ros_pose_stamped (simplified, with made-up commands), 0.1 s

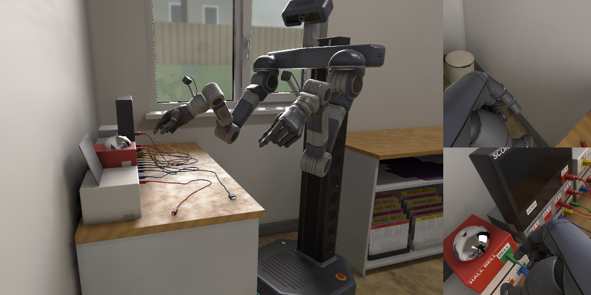R 652 -147 976, 78 16 -61, 11 -99 -12, 21, tips 15 22 125, 15 72 125, 6 43 74, -10 40 66, -21 39 59. L 526 266 995, 56 -47 -68, -65 -76 -1, 18, tips 15 -24 124, 15 -71 125, 6 -43 74, -10 -40 66, -21 -39 60. Base. Camera 1094 873 1175, -56 -80 -23, -82 58 0
right_pose: {position: {x: 0.6518, y: -0.1474, z: 0.9762}, orientation: {x: -0.896, y: -0.024, z: -0.437, w: 0.078}}
right_gripper: {position: 0.0205}
right_thumb: {thumb_x: 0.0151, thumb_y: 0.0221, thumb_z: 0.1246}
right_index: {index_x: 0.0152, index_y: 0.0720, index_z: 0.1254}
right_middle: {middle_x: 0.0062, middle_y: 0.0433, middle_z: 0.0740}
right_ring: {ring_x: -0.0098, ring_y: 0.0402, ring_z: 0.0661}
right_little: {little_x: -0.0213, little_y: 0.0391, little_z: 0.0595}
left_pose: {position: {x: 0.5263, y: 0.2663, z: 0.9952}, orientation: {x: 0.861, y: -0.317, z: 0.374, w: 0.134}}
left_gripper: {position: 0.0184}
left_thumb: {thumb_x: 0.0151, thumb_y: -0.0236, thumb_z: 0.1240}
left_index: {index_x: 0.0149, index_y: -0.0706, index_z: 0.1252}
left_middle: {middle_x: 0.0064, middle_y: -0.0434, middle_z: 0.0742}
left_ring: {ring_x: -0.0096, ring_y: -0.0401, ring_z: 0.0659}
left_little: {little_x: -0.0210, little_y: -0.0394, little_z: 0.0598}
base: {forward: 0.0000, left: 0.0000, turn_left: 0.000}

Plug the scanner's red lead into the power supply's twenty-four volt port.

right_pose: {position: {x: 0.6622, y: -0.0853, z: 0.9759}, orientation: {x: -0.893, y: -0.127, z: -0.418, w: 0.104}}
right_thumb: {thumb_x: 0.0153, thumb_y: 0.0227, thumb_z: 0.1246}
right_index: {index_x: 0.0151, index_y: 0.0723, index_z: 0.1254}
right_middle: {middle_x: 0.0061, middle_y: 0.0433, middle_z: 0.0741}
right_little: {little_x: -0.0211, little_y: 0.0390, little_z: 0.0598}
left_pose: {position: {x: 0.5263, y: 0.2660, z: 0.9952}, orientation: {x: 0.861, y: -0.318, z: 0.374, w: 0.134}}
left_gripper: {position: 0.0186}
left_thumb: {thumb_x: 0.0150, thumb_y: -0.0236, thumb_z: 0.1240}
left_index: {index_x: 0.0148, index_y: -0.0709, index_z: 0.1249}
left_middle: {middle_x: 0.0064, middle_y: -0.0435, middle_z: 0.0745}
left_ring: {ring_x: -0.0097, ring_y: -0.0404, ring_z: 0.0652}
left_little: {little_x: -0.0208, little_y: -0.0394, little_z: 0.0600}
